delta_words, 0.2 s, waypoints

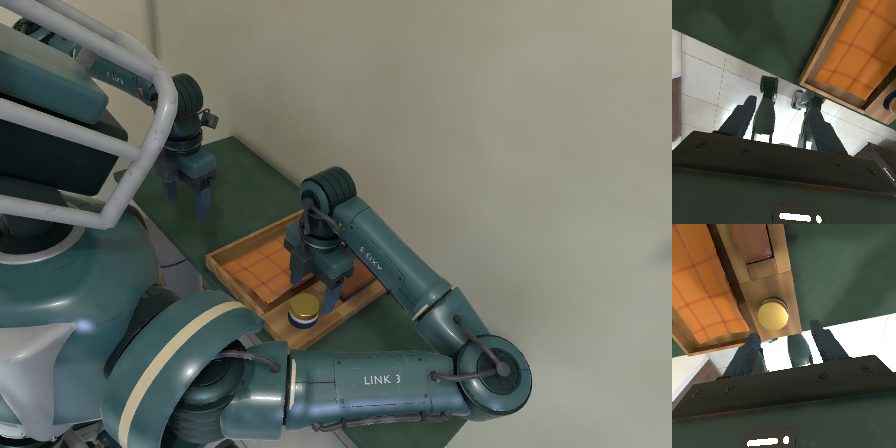R 46 583 498, 1 100 1, 70 0 -72, 70. L -194 552 650, 0 100 0, 82 0 -57, 72. Base. Camera 701, 10 65 75, 99 -15 0

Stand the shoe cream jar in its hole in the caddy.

R right 5 up 28 near 19 tipaway 0 L right 0 B500500500
